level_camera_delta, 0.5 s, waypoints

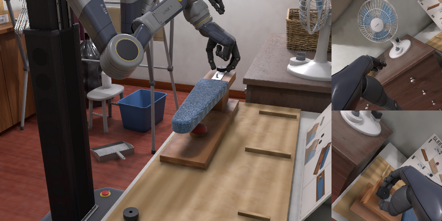R 168 331 1129, 0 100 0, 97 0 -26, 30, tips 14 24 124, 24 68 125, 7 70 126, -10 42 56, -22 42 51. L 152 234 1477, 32 94 -12, -88 34 34, 96, tips 15 12 123, 21 -106 124, 4 -106 125, -13 -107 122, -28 -104 102. Base. Camera 477, 0 39 92, 100 1 0

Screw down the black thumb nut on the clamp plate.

R500501500500375501502t500500500i499502500m500500500r500499506l500498505 L500500500501500501500 B500500500
